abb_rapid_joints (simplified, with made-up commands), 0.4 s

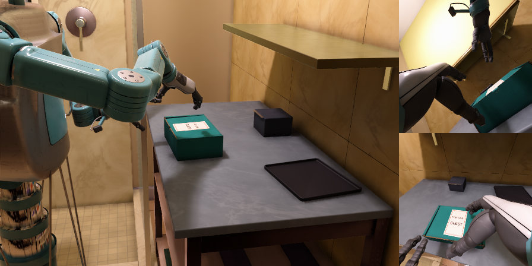R joints 79 12 -79 100 47 -65 107, 479 128 183, -16 64 -75, 97 -2 -22, 96, tips 15 -12 123, 21 106 124, 4 106 125. L joints 13 51 -73 131 -78 -86 98, 387 215 113, 85 14 -50, -50 -8 -86, 96, tips 15 12 123, 21 -101 126, 4 -107 125. Torso joints 314. Base. Camera 417 -1121 526, 10 93 -34, 99 -10 1
T_ROB_R: MoveAbsJ [79.4,12.4,-79.4,99.7,47.4,-65.2,107.0], v10, fine, tool0;
T_ROB_R: g_MoveTo 96.0;
T_ROB_R: Set_thumb [15.3,-12.0,122.8];
T_ROB_R: Set_index [21.3,105.8,124.2];
T_ROB_R: Set_middle [3.6,105.9,125.2];
T_ROB_L: MoveAbsJ [12.6,50.8,-72.8,130.7,-78.4,-86.3,97.7], v10, fine, tool0;
T_ROB_L: g_MoveTo 96.0;
T_ROB_L: Set_thumb [15.3,12.2,122.7];
T_ROB_L: Set_index [21.1,-101.4,125.6];
T_ROB_L: Set_middle [3.9,-106.8,125.4];
Set_torso [313.5];
Set_base [0.0,0.0,0.0];

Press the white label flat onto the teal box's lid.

T_ROB_R: Set_thumb [14.8,-12.7,122.7];
T_ROB_R: Set_index [21.2,105.9,124.1];
T_ROB_R: Set_middle [3.7,105.3,125.1];
T_ROB_L: MoveAbsJ [12.4,50.8,-72.8,130.9,-78.7,-86.4,97.6], v10, fine, tool0;
T_ROB_L: Set_thumb [15.5,12.3,122.7];
T_ROB_L: Set_index [21.3,-105.6,123.9];
T_ROB_L: Set_middle [4.0,-106.5,124.6];
Set_base [0.1,-0.1,0.0];
